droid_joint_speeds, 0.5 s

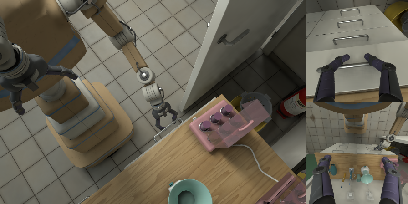R joints 162 -18 -136 65 27 90 164, 280 43 644, 0 0 -100, 0 100 0, 126, tips 0 -74 146, 0 74 147. L joints 3 18 -10 80 -12 -46 -68, 442 342 45, 54 3 -84, 5 100 7, 37, tips 0 27 146, 0 -27 147. Torso joints 596. Camera 596 122 1193, -24 19 -95, 61 79 0

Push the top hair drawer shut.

[0.00, 0.00, 0.00, 0.00, 0.00, 0.00, 0.00, 0.00, 0.000, 0.000, 0.000, 0.000, 0.000, 0.000, 0.09, -0.01, -0.01, -0.10, -0.01, 0.02, -0.01, 0.68, 0.000, 0.002, 0.001, 0.000, 0.000, 0.000, 0.000]
